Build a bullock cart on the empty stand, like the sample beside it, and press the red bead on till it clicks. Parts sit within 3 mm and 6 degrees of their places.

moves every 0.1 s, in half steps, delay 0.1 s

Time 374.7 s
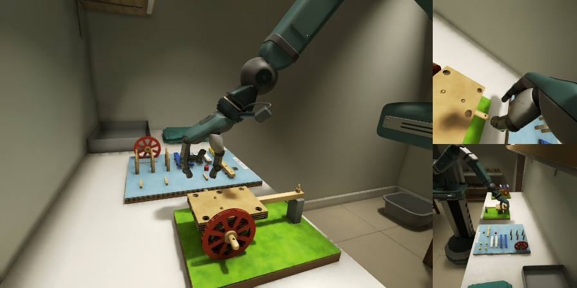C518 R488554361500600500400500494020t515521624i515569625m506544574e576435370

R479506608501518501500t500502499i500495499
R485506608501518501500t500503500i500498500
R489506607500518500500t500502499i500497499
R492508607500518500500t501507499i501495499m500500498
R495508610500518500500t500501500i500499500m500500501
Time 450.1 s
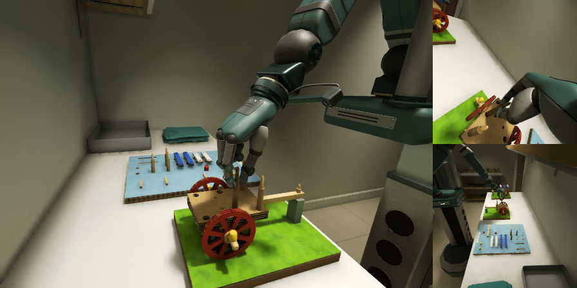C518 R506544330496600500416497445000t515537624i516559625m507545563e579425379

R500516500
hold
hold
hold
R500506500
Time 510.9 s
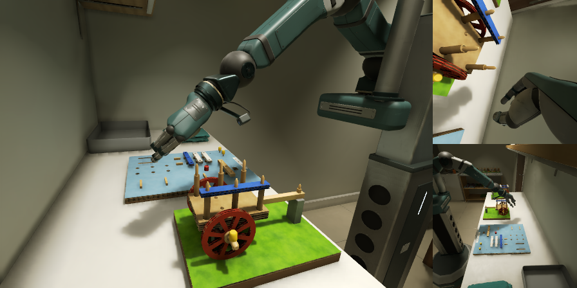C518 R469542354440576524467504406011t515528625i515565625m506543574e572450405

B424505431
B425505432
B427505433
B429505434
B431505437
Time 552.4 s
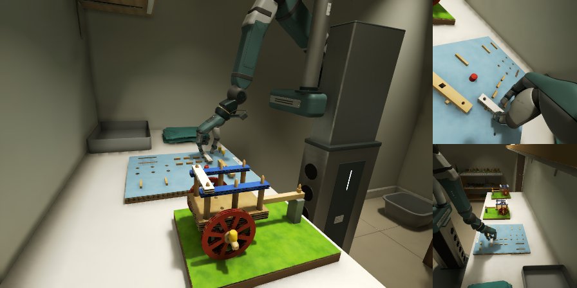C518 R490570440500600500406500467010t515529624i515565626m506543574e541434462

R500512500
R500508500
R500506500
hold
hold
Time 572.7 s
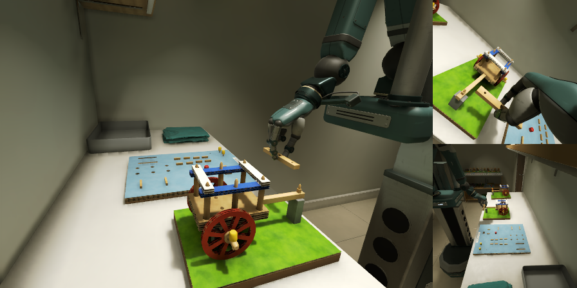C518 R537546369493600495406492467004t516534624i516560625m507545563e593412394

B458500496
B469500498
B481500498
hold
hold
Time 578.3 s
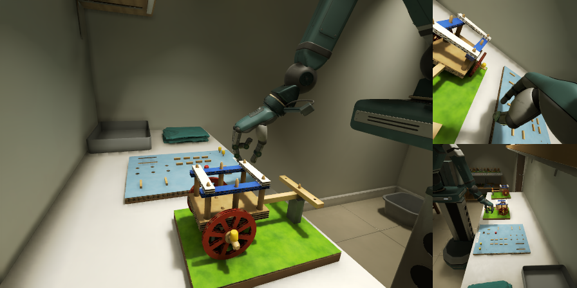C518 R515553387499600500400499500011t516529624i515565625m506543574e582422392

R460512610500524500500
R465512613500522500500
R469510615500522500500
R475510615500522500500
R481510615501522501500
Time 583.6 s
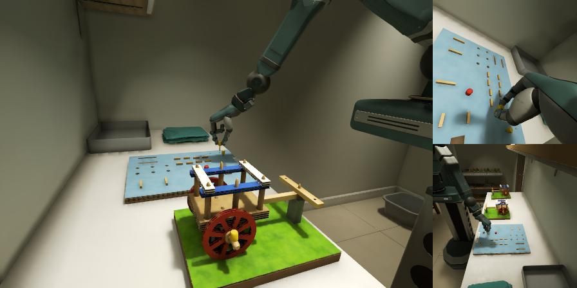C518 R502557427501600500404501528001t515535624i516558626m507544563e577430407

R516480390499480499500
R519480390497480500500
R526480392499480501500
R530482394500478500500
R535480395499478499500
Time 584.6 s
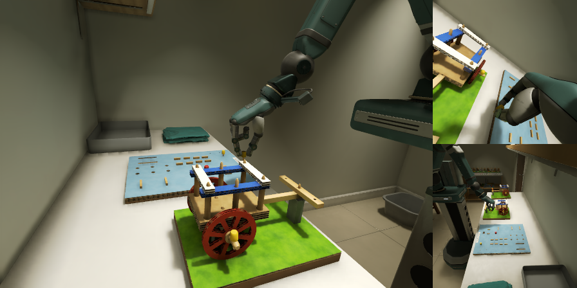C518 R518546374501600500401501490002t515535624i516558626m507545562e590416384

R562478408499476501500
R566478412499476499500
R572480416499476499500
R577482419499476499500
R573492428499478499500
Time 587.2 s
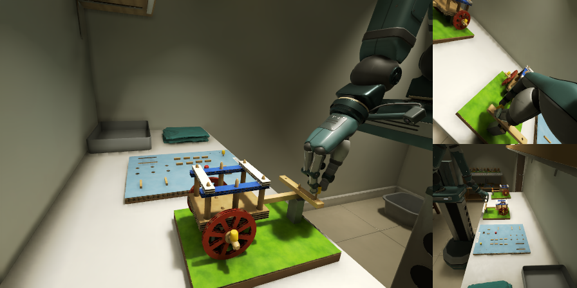C518 R547551342500600498409499458002t515535624i516558626m507545562e596415370

R500514500
R501512501
R500508500
hold
R500500500
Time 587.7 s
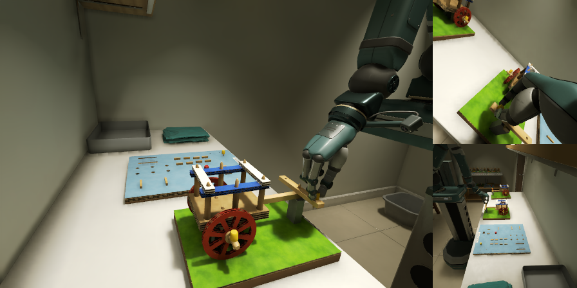C518 R547554342500600498409499458002t515535624i516558626m507545562e594417369

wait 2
Rt501504499i501496499
Rt501500500i500499500
Rt500498500i500502500
Rt499496500i499504500
Rt499496500i499504500
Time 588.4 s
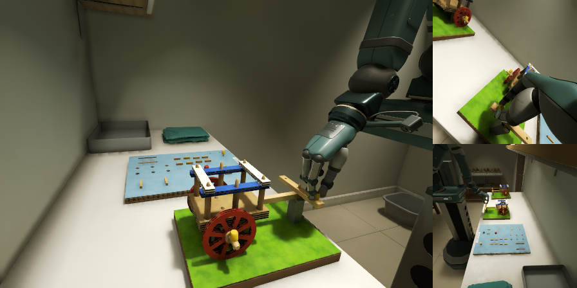C518 R547554342500600498409499458005t515532624i516560626m507545562e594417369

Rt500497500i500504500m500500501
Rt500499500m500499505
Rm500499504
Rm499499507
Rm499500505
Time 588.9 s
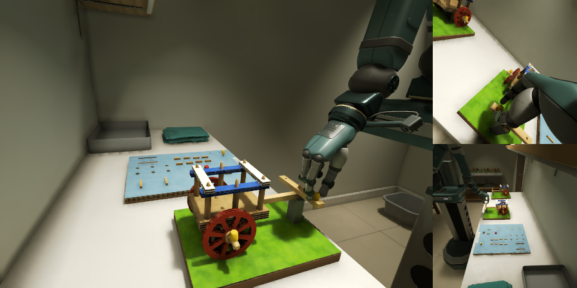C518 R547554342500600498409499458009t515530624i516564626m507544567e594417369

R500494500
R500484503m500500502
R491474508500502500500m500500502
R476470522500508500500m500500502
R457476539500514500500m500500502
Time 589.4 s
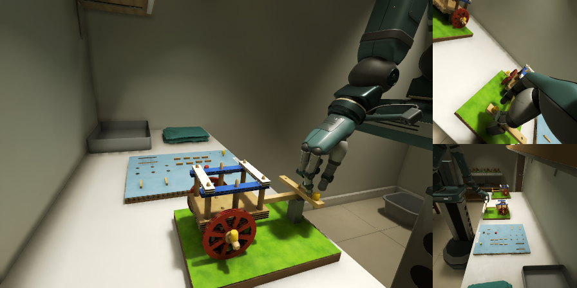C518 R545550343499600499408499460009t515530624i516564626m506543572e596415370

R439490558500520500500m500500502
R427502572500524500500
R430510580500524500500
R434512588501524501500
R439514591501522501500
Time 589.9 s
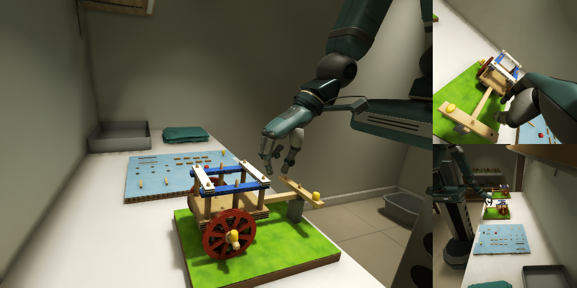C518 R528549361499600498402499480009t515530624i516564626m506543574e591416379

R442514594503522500500
R446514595501522499500
R452512598500524500500
R457512601501522501500
R463514602501522501500
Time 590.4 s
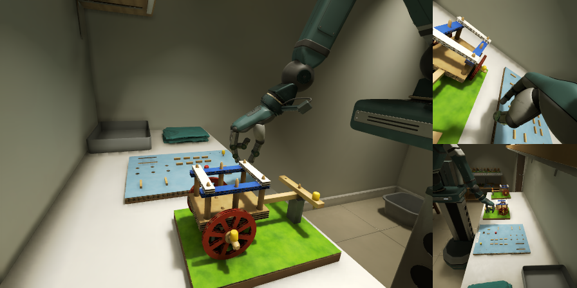C518 R514553385500600499400500501009t515530624i516564626m506543574e583422390

R467514603500522500500
R471512605500522500500
R475510606501520501500
R481512607503520500500
R485512608501520499500
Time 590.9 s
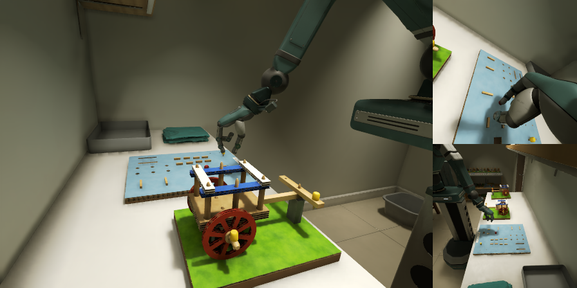C518 R507556409500600499402500518009t515530624i516564626m506543574e579426399

R488512608500520500500
R494512609501520501500
R498512607501520501500
R503512608500520500500
R505514598501518499500
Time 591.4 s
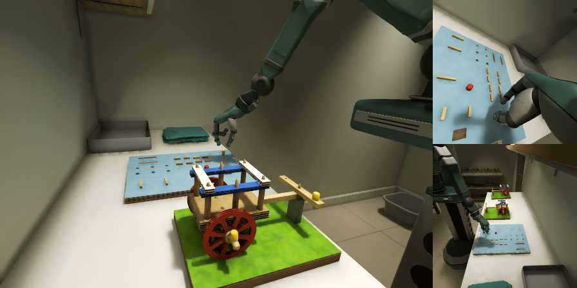C518 R505559436500600500407500536009t515530624i516564626m506543574e577431412

R508516582501514499500
R507518558501510501500
R506520533
R504518516
R503512506500500500500
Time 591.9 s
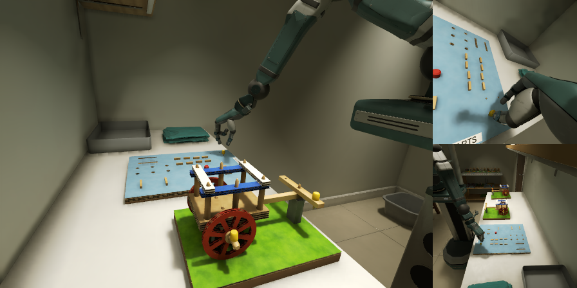C518 R506564452500600500411500545009t515530624i516564626m506543574e576437421

R501506501
R501504501500500500500
hold
hold
R501498499
R501504499
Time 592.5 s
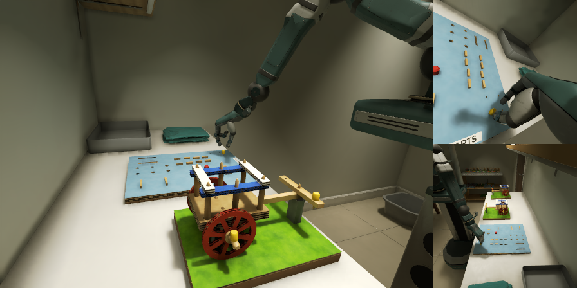C518 R506565452500600500411500545009t515530624i516564626m506543574e576438422

R501516499
R501526499
R500526500
R500522500
R500516500
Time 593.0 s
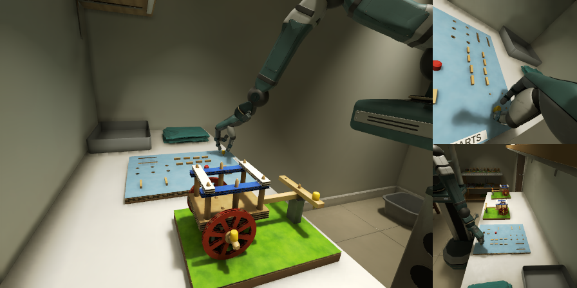C518 R506571452500600500411500545009t515530624i516564626m506543574e573442423

R500510500
R500508500
hold
hold
hold
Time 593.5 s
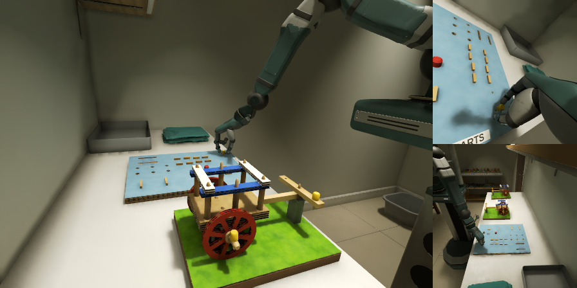C518 R506573452500600500411500545009t515530624i516564626m506543574e573443423

Rt500505500i500493499
hold
Rt500505500i500494500
Rt500502500
Rt500503499i500497499m500500499
Rt501507498i502493497m500500497
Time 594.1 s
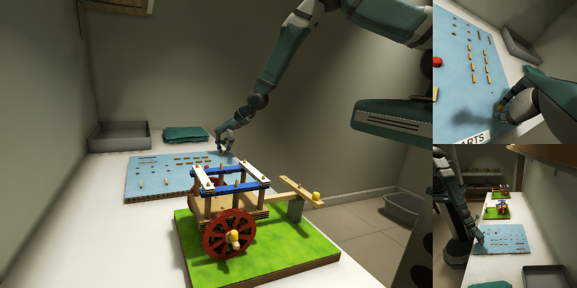C518 R506572452500600500411500545003t515533625i516558626m506543574e573443423

Ri501493497
R501496499t501509498i501492498m500500497
R501488499m500500497
R501478499m500500497
R501472489500498500500m500500497
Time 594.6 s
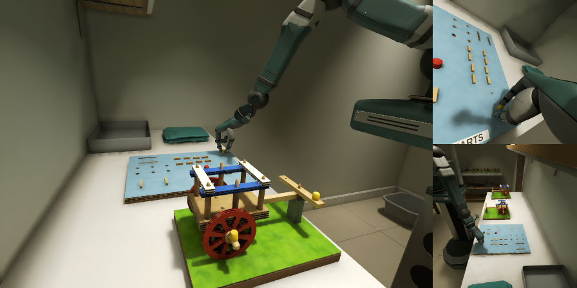C518 R506571452500600500411500545001t515535625i516558626m506544570e573442423

R500468470500494500500
R500468443500490500500m500500497
R501470418500486500500
R506472403500482500500m500500497
R510474399500482500500
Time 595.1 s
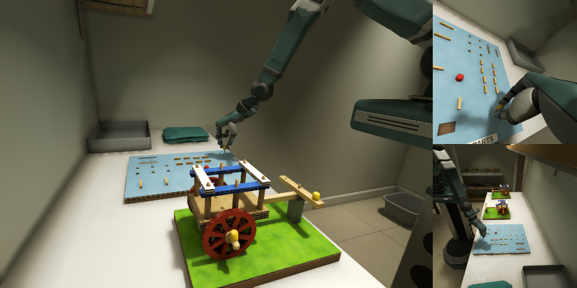C518 R507563439500600500407500537001t515535625i516558626m506544566e576435416

R513476399500482500500i501491497m500501498
R516476399499480499500
R522476399499480499500
R524474399500480500500
R529474401500480500500
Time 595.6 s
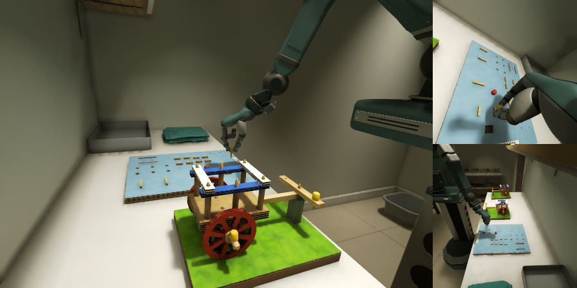C518 R511557413500600500402500520002t515535625i516558626m506545564e579426404

R533476402499480499500
R537476404499480499500
R541474406499480499500
R548472407497480500500
R551472410499480501500
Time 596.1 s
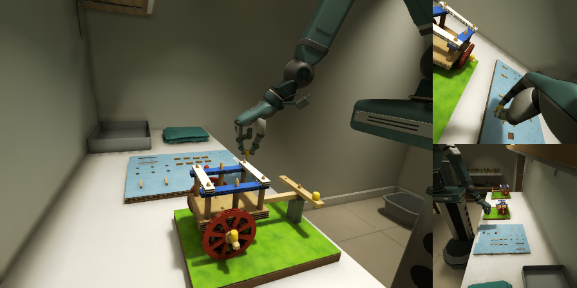C518 R521550389500600500400500502002t515535625i516558626m506545564e587418392

R555472412500478500500
R559474414499478499500
R557478423499480499500
R551484437499482499500
R537496455499486499500
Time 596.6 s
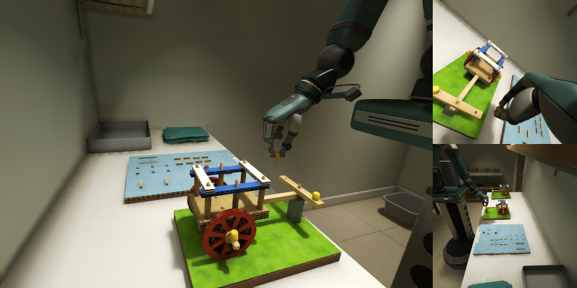C518 R536543367500600500402500482002t515535625i516558626m506545564e600410383

R522510474
R509516486
R503512494
R500506497
R501502499
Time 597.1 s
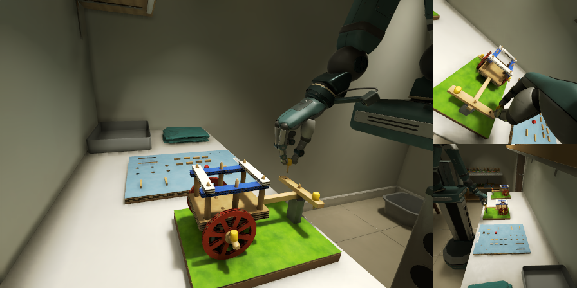C518 R539545364500600500402500479002t515535625i516558626m506545564e599411381

hold
R500500500
hold
R497502500
R496504498
R496508498
R500512500
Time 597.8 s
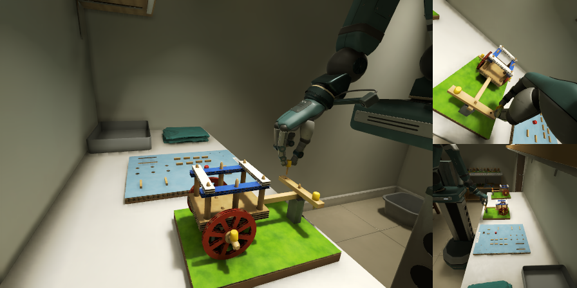C518 R539546363500600500402500479002t515535625i516558626m506545564e598411381

R500516500
R500516500
R500512500
hold
hold
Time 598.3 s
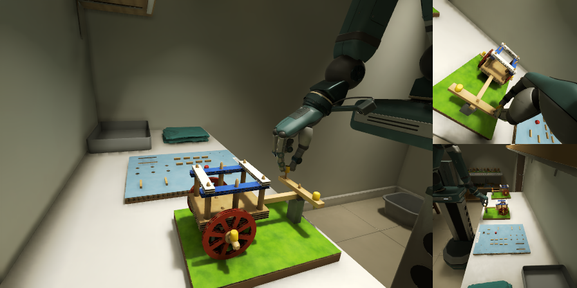C518 R539549363500600500402500479002t515535625i516558626m506545564e595414380

hold
R501508501499502499500
R503514500
R503518500
R500516500
R500510500
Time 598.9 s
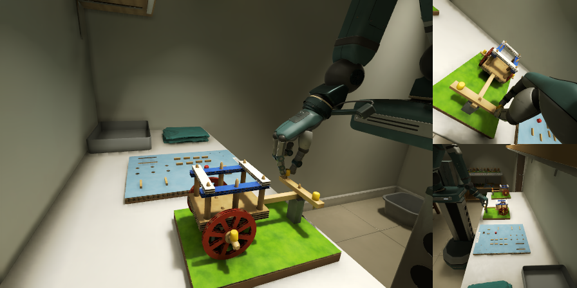C518 R539552363501600499402501479002t515535625i516558626m506545564e592415379

R500506500
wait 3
R501500501t500504499i501496499
Rt500501500i500499500
Rt500498500i500502500
R500500500t500496500i499504500
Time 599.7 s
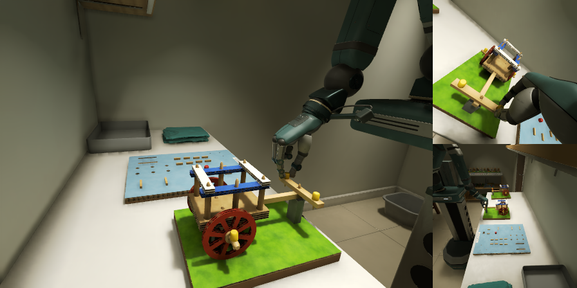C518 R539554363501600499402500479003t515534625i516559626m506545564e591416379

Rt500493499i499508499m500500502
Rm500498504
Rt500497500i500504500m500499503
Rm500498505
R500494500t500501500i500499500m500498504
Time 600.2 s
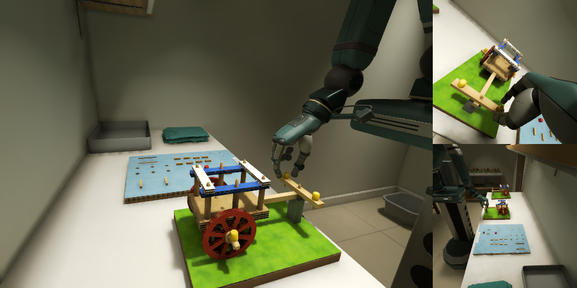C518 R539554363501600499402500479013t515527624i515567626m506543567e591416379

R500482500m500499504
R488476508500502500500
R468476521500506500500m500501502
R443484536500512500500
R423502552500516500500m500501502
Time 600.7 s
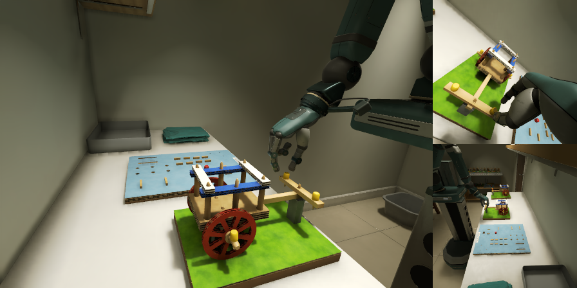C518 R534549366500600499402500483011t515528624i515566625m507542572e593414382

R415516567500518500500
R414524575501518501500
R420526578501518501500m500501501
R424526583501518501500
R428526587501518501500
